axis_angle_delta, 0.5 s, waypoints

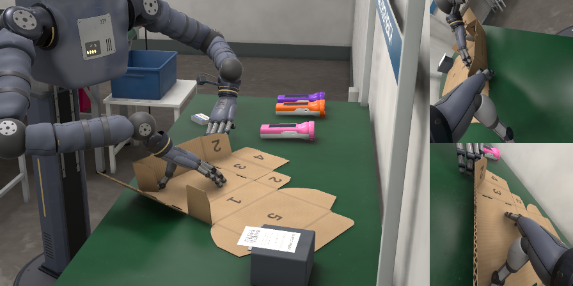R 487 -57 757, 3 3 -100, 60 80 4, 96, tips 10 -37 105, 33 134 107, 4 146 109, -16 130 111, -37 122 87. L 389 230 774, 11 13 -99, -20 97 11, 96, tips 15 37 106, 21 -129 107, 4 -130 108, -13 -131 104, -31 -125 83. Base. Camera 1456 -1183 1478, -57 73 -37, 79 61 -1

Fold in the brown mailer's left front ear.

right position: -0.2 -0.3 -2.0; rotation: -0.40 0.72 -0.57 2.5; thumb: 0.5 0.0 0.2; index: 0.1 0.0 0.0; middle: -0.1 0.4 -0.4; ring: 0.0 0.2 -0.3; little: 0.0 0.0 0.0
left position: 6.8 -3.7 0.3; rotation: -0.11 0.84 -0.52 8.9; thumb: 0.0 0.1 -0.1; index: 0.0 -0.1 0.0; middle: 0.0 -0.2 -0.1; ring: 0.0 0.0 0.0; little: 0.0 -0.1 -0.2
base: 0.0 0.0 0.0
